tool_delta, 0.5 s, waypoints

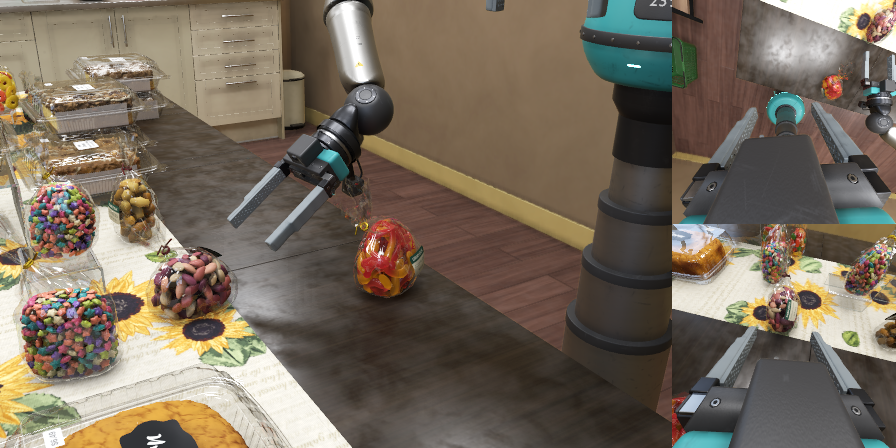R -103 338 785, -65 55 -52, -63 -1 77, 80. L 180 45 605, 0 100 0, -78 0 62, 80. Camera 422, 0 39 92, 100 0 0

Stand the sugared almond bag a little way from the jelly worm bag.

R519496564492504505500
